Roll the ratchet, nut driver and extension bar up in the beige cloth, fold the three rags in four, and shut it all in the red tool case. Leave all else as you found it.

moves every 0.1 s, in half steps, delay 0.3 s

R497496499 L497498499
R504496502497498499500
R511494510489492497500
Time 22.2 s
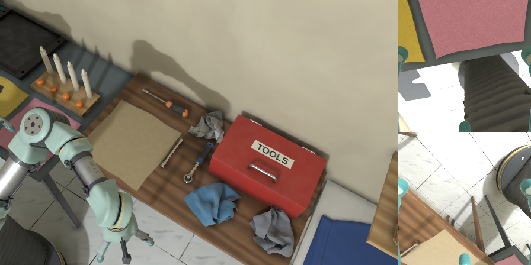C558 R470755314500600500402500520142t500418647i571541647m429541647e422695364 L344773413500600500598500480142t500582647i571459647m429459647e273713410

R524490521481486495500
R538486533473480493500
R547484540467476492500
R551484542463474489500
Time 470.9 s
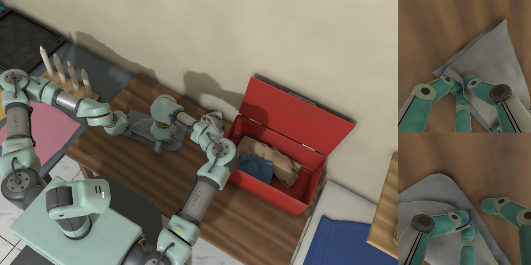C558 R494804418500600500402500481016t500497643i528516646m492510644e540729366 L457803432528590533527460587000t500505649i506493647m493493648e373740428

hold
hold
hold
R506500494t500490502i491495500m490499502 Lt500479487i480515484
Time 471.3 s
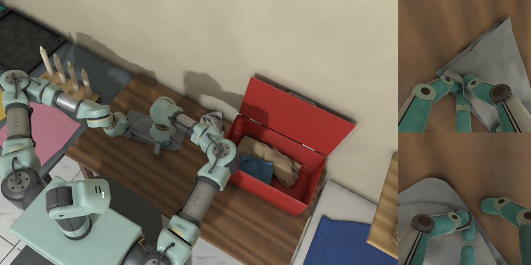C558 R494805417500600500402500481016t500497643i528516646m492510644e540730366 L457804431528590533527459587000t500505649i506493647m493493648e373741428

R509500492t500469503i498499500m478505502 L501496497t500487491i487511489m515512488
R511500491t500466502i501501500m473508501 Lt500502496i500503496m502504495
R508498490t500479501m484507501 Lt500513499i510498499m492498499
R506498490t500496500m496503500 L500496496t500513499i511496500m490496500
R506498490t500503501m503500500 L500496496t500512500i511496501m490495501
R507498491m503500500 L500494496t500504500i505498501m495498501
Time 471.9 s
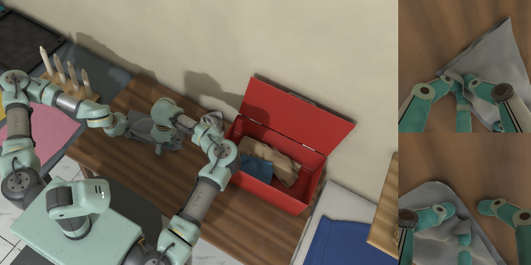C558 R495805416500600500402500481047t500467646i526515646m472515646e542730365 L457804431528590533527460587002t500508647i507494646m492494646e373741428

R508496490 Lm499499500
R508496490 Lt500498500i499500500
R507496489 Lt500499500i499500500m501500500
R506498490 L500496496
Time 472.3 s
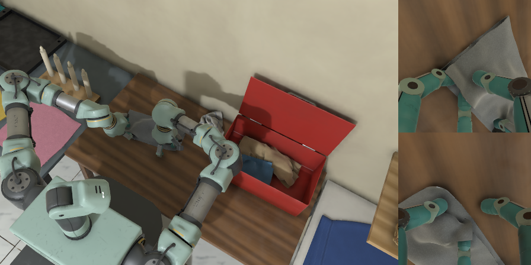C558 R496805415500600500402500481049t500468647i527516646m471516646e543730365 L457804431528590533527460587024t500520647i517491646m483490647e373740428

R506498490
R507498491
R508498490
R508498490
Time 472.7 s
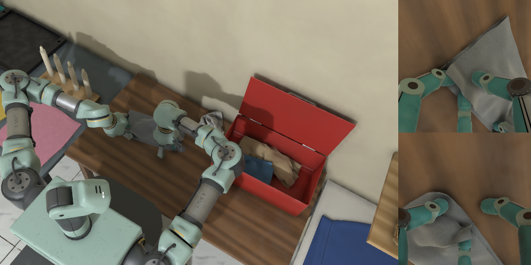C558 R497805414500600500402500481048t500468647i527516646m472516646e544730364 L457804431528590533527460587022t500519647i517491646m483490647e373740428

R507498491
R505498492
hold
hold
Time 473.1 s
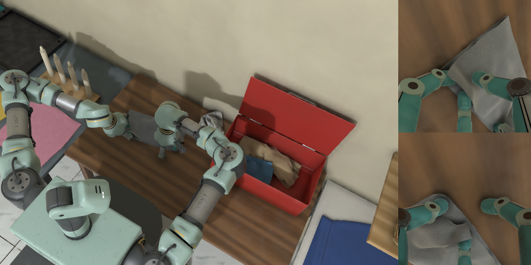C558 R499805413500600500402500481048t500468647i527516646m472516646e546729363 L457803431528590533527460587022t500519647i517491646m484490647e373740428

hold
R500490500m501500501 L497494488
R498486504 L493494481
R494486510 L491492477
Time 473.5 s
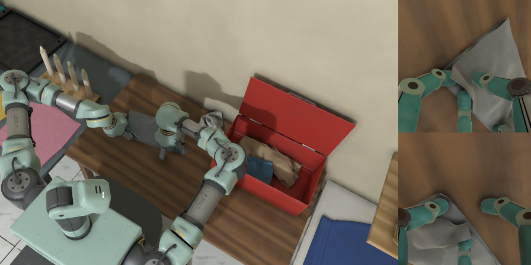C558 R499805412500600500402500481048t500468647i527516646m472516646e546729362 L457803431528590533527460587022t500519647i517491646m484490647e373740428

R490490515 L493492481
R488496519m500500499 L494494482
R487498522 L495494484
R488500519 L494492485
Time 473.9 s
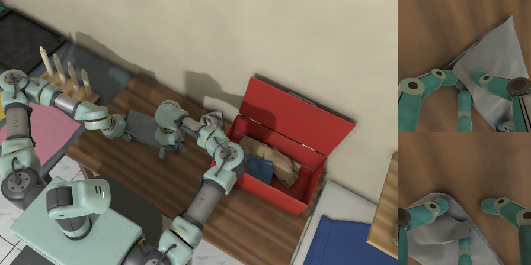C558 R498803414500600500402500481048t500468647i527516646m473516647e545729363 L455803428528590533527459587022t500519647i517491646m484490647e372740428

R490502515 L494490485
R492506510 L494486482
R496510505 L493484481
L495486484
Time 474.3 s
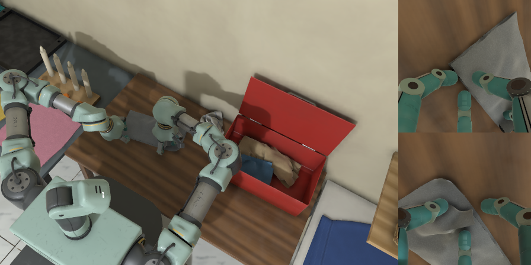C558 R496804418500600499402500481048t500468647i527516646m473516646e541730366 L454802426528590533527460587022t500519647i517491646m484490647e372740428

L497492490
hold
hold
hold
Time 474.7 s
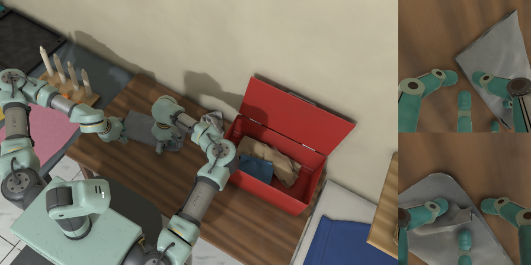C558 R495805419500600499402500481048t500468647i527516646m473516646e540731366 L453800424528590533527459587022t500519647i517491646m484490647e372739428

R502498496t500491500i508504500m492504500
R503498494t500482499i513507500m487507500
R507498491t500481499
R507498491t500486499m491505500
R507498491t500499500m493504500
R504498491t500504500i501501500
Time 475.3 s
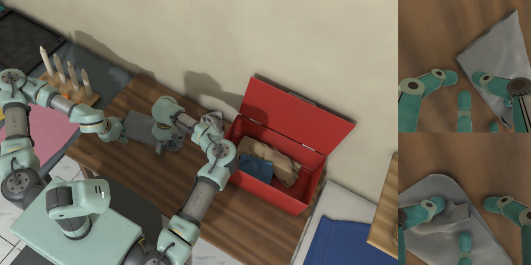C558 R496805418500600500402500481068t500456646i536520647m465520646e541731366 L453800424528590533527460587022t500519647i517491646m484490647e372739428

R504498491t500505500
R506498490t500503500
R507498491t500502501m500501501
R507498491m501500501
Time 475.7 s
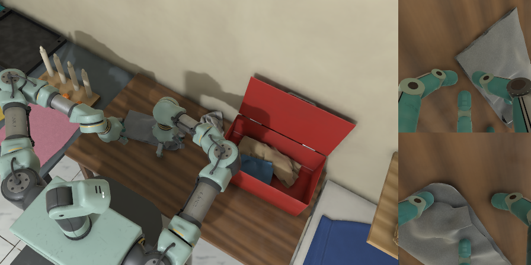C558 R497805417500600500402500481080t500451646i540523646m458524646e542731365 L453800424528590533527460587022t500519647i517491646m484490647e372739428

hold
R503498494t500501500i499499500m501499500
Rt500505499i494496499m506496499
Rt500507499i491495499m509494499
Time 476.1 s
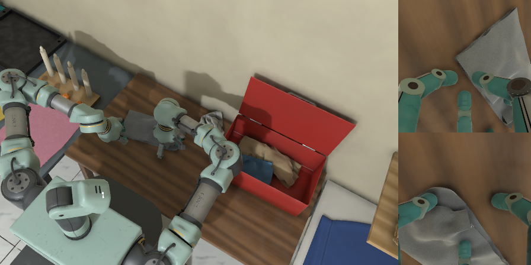C558 R497805416500600500402500481080t500454647i540523646m456526647e543731365 L453800424528590533527460587022t500519647i517491646m484490647e372739428

Rm508495499
Rt500496501i505503501m500500501
Rm497502501
Rm496503501
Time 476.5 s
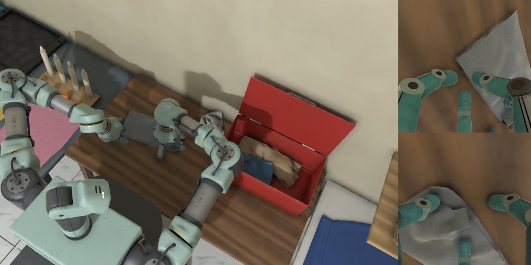C558 R498805416500600500402500481067t500459646i534519646m462522646e543731364 L453800424528590533527460587022t500519647i517491646m484490647e372739428

Rt500498500m496503501
hold
Rm497502500
Rt500505500i496498500m503499500
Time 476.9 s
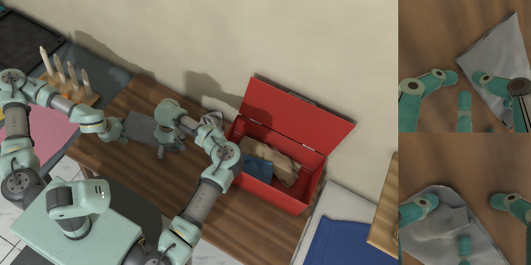C558 R498805416500600500402500481075t500454647i540523647m461523647e543731364 L453800424528590533527460587022t500519647i517491646m484490647e372739428

R501494497t500512500i490494500m510494500
R501486497
R498476497t500504499i495497499m505497499
R494468494t500512496i485491495m515491495
R489468493t500519494i477487491m523487491
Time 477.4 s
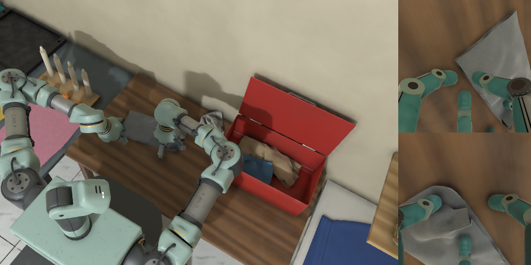C558 R498804416500600500402500481057t500464647i532518647m468519647e543730364 L453800424528590533527460587022t500519647i517491646m484490647e372739428

R482472490i481489493m519489493
R476480491t500492503i509506504m491505504
R474490488t500485505
R477504488
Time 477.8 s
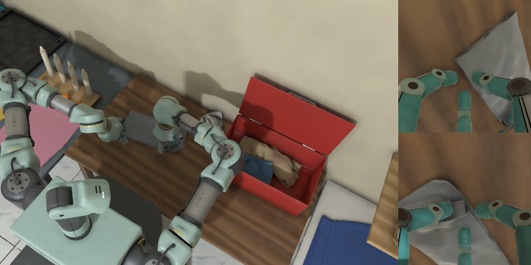C558 R496800415500600500402500481017t500481642i513507640m486508640e543727364 L453800424528590533527460587022t500519647i517491646m484490647e372739428

R483514491
R490524494m498501500
R496528498
R499526498i501500500
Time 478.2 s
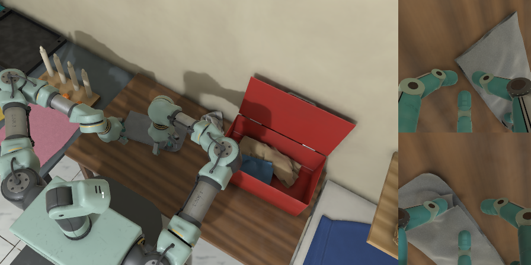C558 R492800414500600500402500481051t500466647i528517647m471517647e541726365 L453800424528590533527460587022t500519647i517491646m484490647e372739428

R501520497
hold
hold
hold
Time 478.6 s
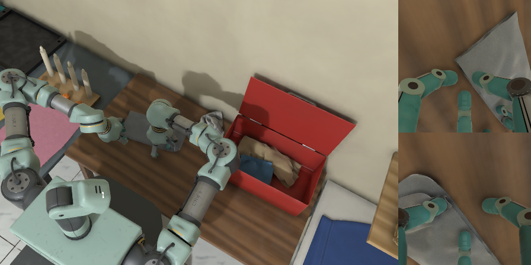C558 R491805414500600500402500481052t500466647i529517647m471517647e540729366 L453800424528590533527460587022t500519647i517491646m484490647e372739428

hold
R502500496t500492500i507504500m493505500
Rt500481500i514508500m484510500
R505500492t500475499i515509500m479513499
R505500492t500478499m480512499
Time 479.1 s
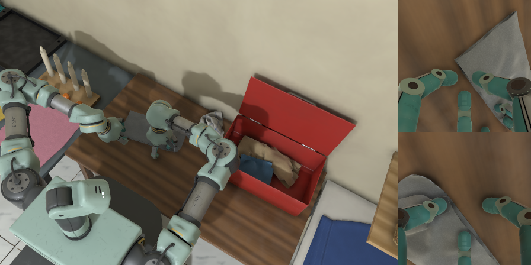C558 R491805414500600500402500481054t500465646i531518647m470517646e540729366 L453800424528590533527460587022t500519647i517491646m484490647e372739428

R507500491t500486498m485509498
R505500492t500500501m491505499
R505498492t500508501i495497500m505497501
R504498491t500515501i487492499m517490501
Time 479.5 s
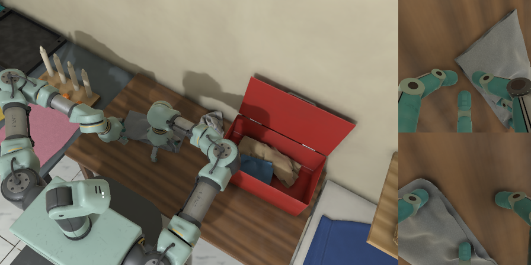C558 R492805413500600500402500481099t500438645i545526647m448530646e541730365 L453800424528590533527460587022t500519647i517491646m484490647e372739428

R505496492t500519499i479488496m527484499
R507498491t500518498i480488495m526485497
R507498491t500514498
R507498491t500510499i493496500
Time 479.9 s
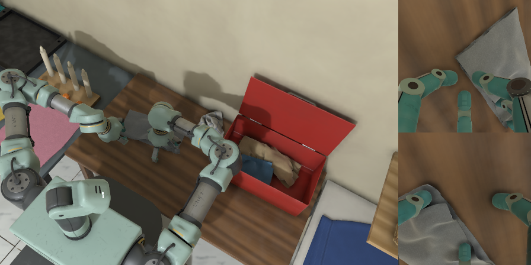C558 R493805412500600500402500481073t500453646i533519646m459524646e542729365 L453800424528590533527460587022t500519647i517491646m484490647e372739428

R505498492i498499501m503498500
R505498492t500502501i500500503m500500502
R505498492
R505498492i501501502m499501502
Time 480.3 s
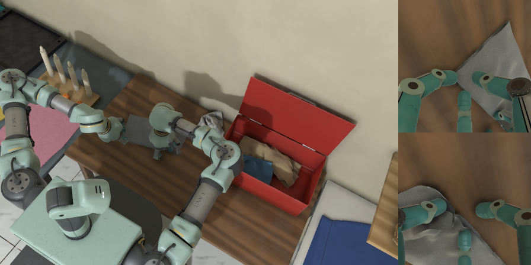C558 R494806411500600500402500481040t500468645i521512643m476514643e543729364 L453800424528590533527460587022t500519647i517491646m484490647e372739428

R505498492
Rt500500501m499500501
Ri501500501
hold
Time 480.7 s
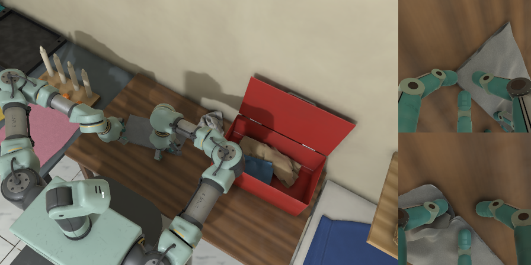C558 R494805410500600500402500481042t500468646i522513646m475515646e544729364 L453800424528590533527460587022t500519647i517491646m484490647e372739428

hold
R501498497t500501500
hold
hold
hold
R501496497
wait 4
R501496497
hold
hold
hold
Rt500490500i507504500m494504500
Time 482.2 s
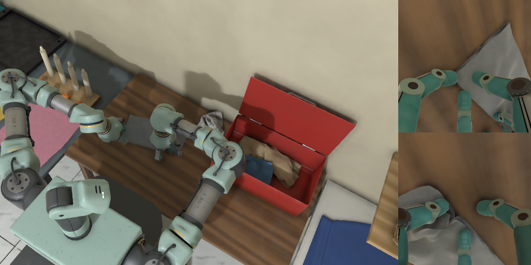C558 R495805410500600500402500481042t500469646i523513647m474515646e544729363 L453800424528590533527460587022t500519647i517491646m484490647e372739428

Rt500481501
Rt500481500
Rt500486500
hold
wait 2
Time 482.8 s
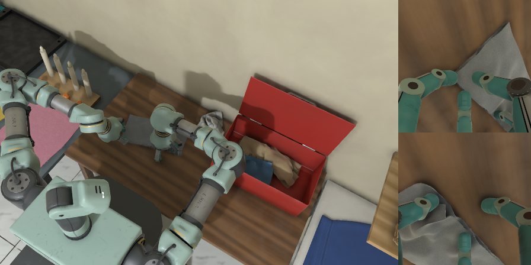C558 R495805410500600500402500481064t500450647i529517647m469518646e544729363 L453800424528590533527460587022t500519647i517491646m484490647e372739428

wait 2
R499490498t500508500i498499500m504498500
R499484498t500512500
R500474500502506499500t500512500m504498500
R501468502502512499500t500512500
R502466508500524500500t500509500m499500500
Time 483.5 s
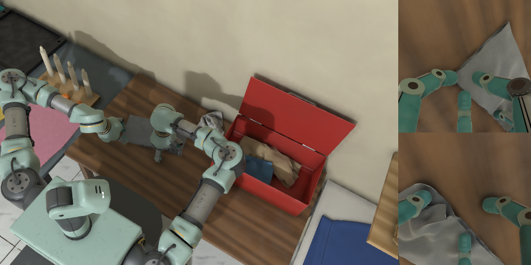C558 R495804410500600500402500481063t500450647i529517647m470518646e544728363 L453800424528590533527460587022t500519647i517491646m484490647e372739428

R503472512500532500500t500506498i491495497m509495497
R505482516501538502500t500503500i499500500m500500501
R505490516501542502500t500506499i495497499m505497499
R506496515500544500500t500512497i489494496m511494496
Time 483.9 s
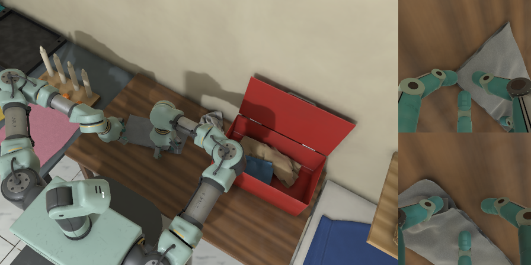C558 R495800411500600500401500490051t500464647i528516647m472516646e543724363 L453800424528590533527460587022t500519647i517491646m484490647e372739428

R505498513500542500500t500501500i501501500m499500500
R503506510500532500500i507504502m494503502
R501516506500522500500m491505503
R501526502500512500500
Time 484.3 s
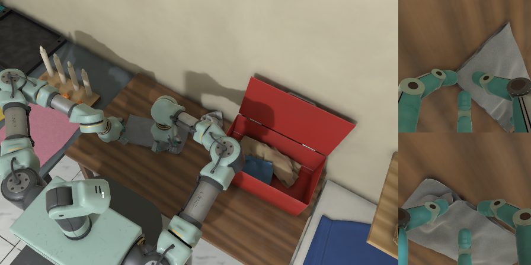C558 R495798414500600500401500515031t500473645i518511644m481511644e541721364 L453800424528590533527460587022t500519647i517491646m484490647e372739428

R498530501
R497528499
R496522498
hold
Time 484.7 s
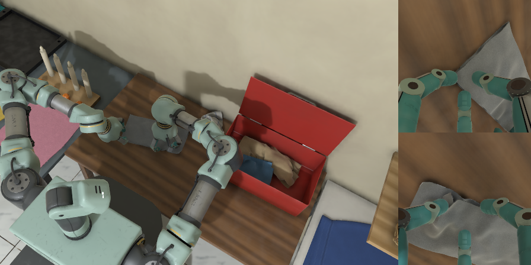C558 R496801416500600500404500528047t500468646i527516647m473516646e540723365 L453800424528590533527460587022t500519647i517491646m484490647e372739428

R501504497
hold
hold
Rt500479501
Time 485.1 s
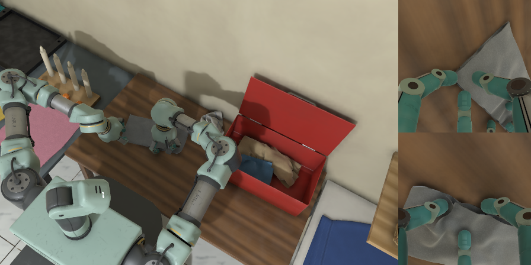C558 R495805416500600500404500528048t500468646i528516647m473516647e540726366 L453800424528590533527460587022t500519647i517491646m484490647e372739428

Rt500478502
Rt500478501
Rt500481499
Rt500485499
hold
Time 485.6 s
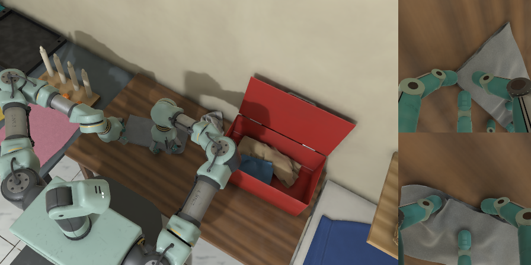C558 R495805416500600500404500528059t500452648i528516647m473516647e540726366 L453800424528590533527460587022t500519647i517491646m484490647e372739428

hold
hold
hold
R501494497500498500500t500514500i505503500m494503500 L498492501t500509500i507496500m492496500
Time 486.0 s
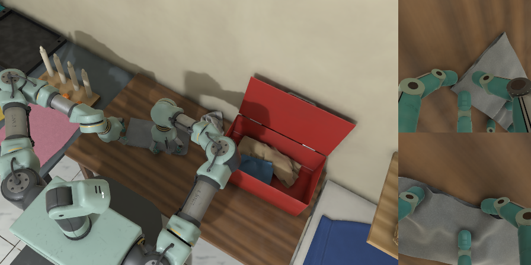C558 R495805416500600500404500528069t500436647i528516647m473516646e540726366 L453800424528590533527460587022t500519647i517491646m484490647e372739428

R501488497500496500500t500518500 L499484505i508495500
R500480500500488500500t500516500 L496476514498498501500
R498474501500482500500t500512500e496492500 L494470522i503498500m497498500
R499474505500472500500t500501500i498499500m502499500e496496500 L495466531495496503500
R498478508501464502500t500509498i485491495m515492496e495502503 L495466535493496504500
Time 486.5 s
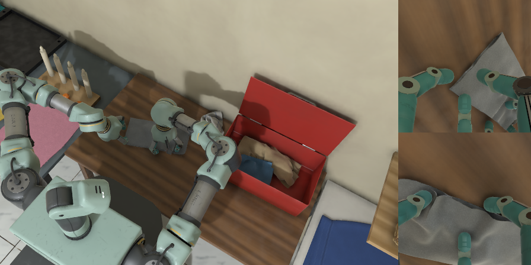C558 R495804416500600500403500526066t500452647i532519647m468518646e540725366 L453799425528590533527460587038t500527647i523487646m477487647e371738427

R499484510501460502500t500504500i501500500m500501500 L497468541491494505500
R499486510500458500500t500505500m496502501 L497472541491494505500
R497488511500456500500t500502501 L498472543491494505500
R495488512500456500500 L498472540491494505500
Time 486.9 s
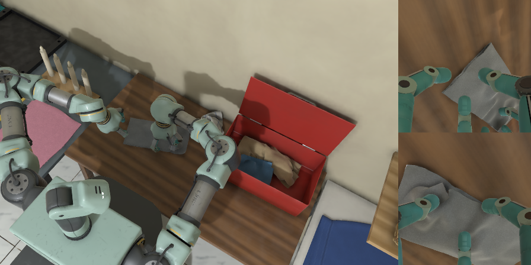C558 R495801418500600500400500507049t500460646i524514645m475515645e539724366 L452793431525592530526464590040t500528647i524486646m476486647e369735426

R497490511500456500500t500501500 L499472542491494505500e505482501
R497490511502456499500 L499474542491494505500e508482502
R497490511502456499500 L498474543493494504500e510480501
R498488513502456499500 L498474540491492505500
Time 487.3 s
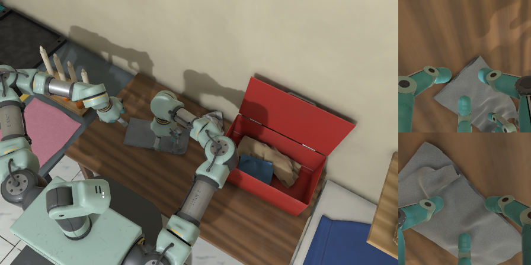C558 R494799420500600500402500481059t500462647i533519647m467519647e538727367 L451789438521594525524470592040t500528647i524486646m476486647e369732426

R498490513500456500500 L501474541493492504500
R497492511500456500500 L506476541493494504500
R495496512500456500500 L508478542495494503500
R494498513500456500500 L512478540495494503500
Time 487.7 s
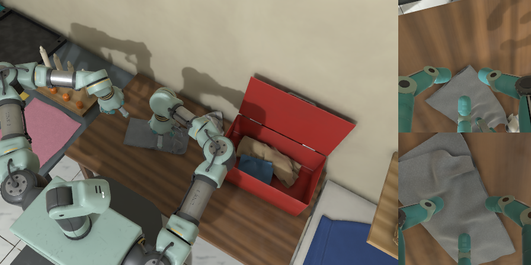C558 R494797423500600500410500455059t500462647i533519647m467519647e537729368 L451785446518596521520475595040t500528647i524486646m476486647e371729426

R495500515500456500500 L514478538498494504500
R494500513500456500500 L515480537498494504500
R496500514500456500500 L517482536498494504500
R494500513501456502500 L518482538498492504500
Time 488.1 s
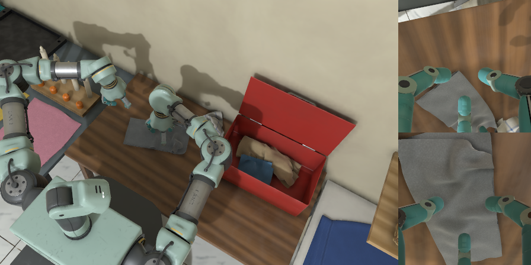C558 R493797426500600500425500433059t500462647i533519647m467519647e535732369 L453782454515597519517479596040t500528647i524486646m476486647e375726427

R494502513501456502500 L518480538498492504500
R494500513502456499500 L516480539498492504500
R496502514502456499500 L518480538498494504500
R494500513502458499500 L515480537498494504500
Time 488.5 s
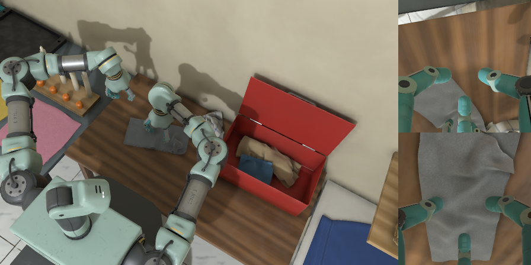C558 R492798429500600500446499416059t500462647i533519647m467519647e532736371 L455779461512598517514481597040t500528647i524486646m476486647e381724429

R495500512500460500500 L515482533
R496500509500466500500 L515484529498496501500
R498500508500474500500 L511488522498496501500
R498500504502482499500 L508490514
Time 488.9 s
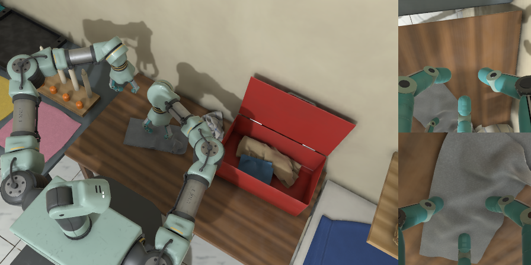C558 R491799431500600500469500405059t500462647i533519647m467519647e529739372 L458776468510598516511483598040t500528647i524486646m476486647e388722429

hold
hold
R501496497 L501496497
hold
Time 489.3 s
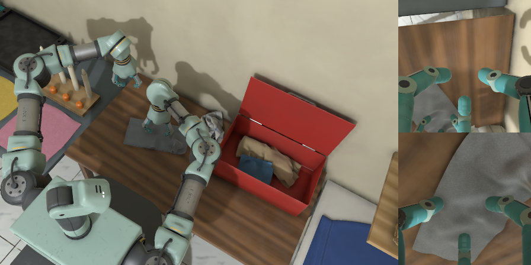C558 R490799433501600500482500402059t500462647i533519647m467519647e528741373 L459775471509599515509485598040t500528647i524486646m476486647e391721430

hold
Rt500489500
Rt500478500
Rt500480500
Rt500478498
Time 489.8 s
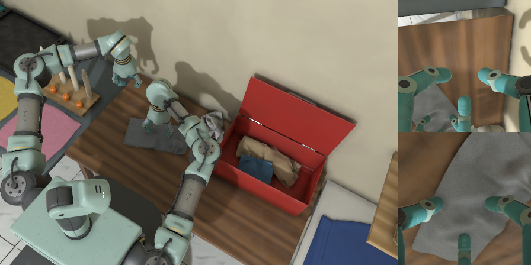C558 R490799433501600500482500402061t500460647i533519647m467519647e528741373 L459775471509598515509484598040t500528647i524486646m476486647e391721430

Rt500481497
Rt500484497
Rt500488498
Rt500491499
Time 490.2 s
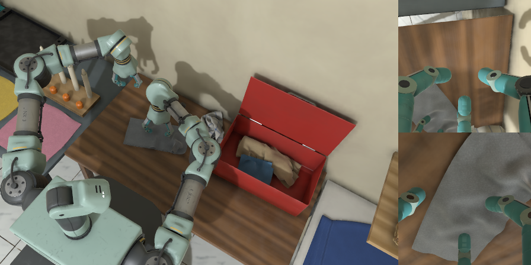C558 R490799433501600500482500402080t500431645i533519647m467519647e528741373 L459775471509598515509484598040t500528647i524486646m476486647e391721430

Rt500492499
Rt500492498
Rt500492498
Rt500492497
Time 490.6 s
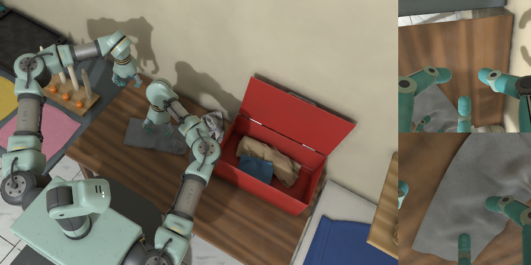C558 R490799433501600500482500402089t500417643i533519647m467519647e528741373 L459775471509598515509484598040t500528647i524486646m476486647e391721430

Rt500492497
R500498496t500492497
R498506497501498502500t500493497
R496514498t500492496
